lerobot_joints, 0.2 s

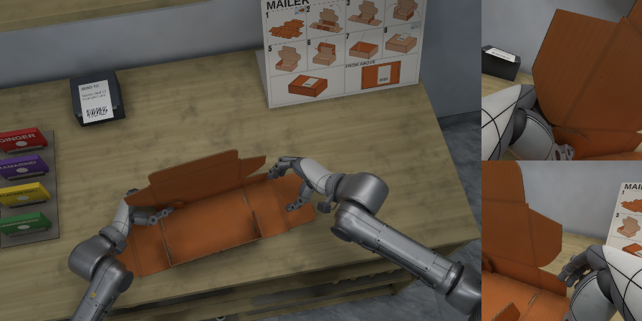R joints 20 62 -37 114 59 -35 44, 595 -252 86, -2 55 -83, 98 18 9, 69, tips 12 8 134, 25 93 135, 7 93 135, -11 94 132. L joints 16 22 -34 98 39 -25 54, 639 19 44, 10 -88 -45, -99 -4 -14, 2, tips 16 -34 133, 24 -52 135, 3 -51 135, -11 -51 129. Torso joints 754. Base. Camera 162 -68 1298, 40 -8 -91, -20 -98 0
{"right_j1.pos": 19.7, "right_j2.pos": 62.0, "right_j3.pos": -37.3, "right_j4.pos": 114.4, "right_j5.pos": 59.4, "right_j6.pos": -34.6, "right_j7.pos": 44.4, "right_grip.pos": 66, "right_thumb_x.pos": 11.7, "right_thumb_y.pos": 8.2, "right_thumb_z.pos": 133.7, "right_index_x.pos": 24.6, "right_index_y.pos": 93.5, "right_index_z.pos": 135.1, "right_middle_x.pos": 6.6, "right_middle_y.pos": 93.1, "right_middle_z.pos": 135.1, "right_ring_x.pos": -11.2, "right_ring_y.pos": 94.1, "right_ring_z.pos": 131.6, "left_j1.pos": 16.1, "left_j2.pos": 21.7, "left_j3.pos": -34.2, "left_j4.pos": 98.3, "left_j5.pos": 39.3, "left_j6.pos": -24.7, "left_j7.pos": 53.7, "left_grip.pos": 2, "left_thumb_x.pos": 15.9, "left_thumb_y.pos": -33.8, "left_thumb_z.pos": 132.7, "left_index_x.pos": 23.8, "left_index_y.pos": -52.2, "left_index_z.pos": 135.1, "left_middle_x.pos": 3.4, "left_middle_y.pos": -50.9, "left_middle_z.pos": 135.2, "left_ring_x.pos": -11.4, "left_ring_y.pos": -50.9, "left_ring_z.pos": 129.1, "t1.pos": 754.0, "forward.pos": 0.0, "left.pos": 0.0, "turn_left.pos": 0.0}

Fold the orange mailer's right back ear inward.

{"right_j1.pos": 28.3, "right_j2.pos": 59.0, "right_j3.pos": -41.7, "right_j4.pos": 104.5, "right_j5.pos": 67.2, "right_j6.pos": -34.4, "right_j7.pos": 34.8, "right_grip.pos": 67, "right_thumb_x.pos": 11.3, "right_thumb_y.pos": 8.5, "right_thumb_z.pos": 133.7, "right_index_x.pos": 24.6, "right_index_y.pos": 93.9, "right_index_z.pos": 135.1, "right_middle_x.pos": 6.6, "right_middle_y.pos": 93.3, "right_middle_z.pos": 135.0, "right_ring_x.pos": -11.1, "right_ring_y.pos": 94.3, "right_ring_z.pos": 131.6, "left_j1.pos": 16.1, "left_j2.pos": 21.4, "left_j3.pos": -34.8, "left_j4.pos": 97.2, "left_j5.pos": 39.4, "left_j6.pos": -24.4, "left_j7.pos": 53.1, "left_grip.pos": 0, "left_thumb_x.pos": 18.9, "left_thumb_y.pos": -62.5, "left_thumb_z.pos": 121.7, "left_index_x.pos": 20.0, "left_index_y.pos": -33.6, "left_index_z.pos": 126.8, "left_middle_x.pos": 5.3, "left_middle_y.pos": -41.5, "left_middle_z.pos": 130.2, "left_ring_x.pos": -11.3, "left_ring_y.pos": -50.7, "left_ring_z.pos": 128.8, "t1.pos": 753.3, "forward.pos": -0.1, "left.pos": 0.0, "turn_left.pos": 0.0}
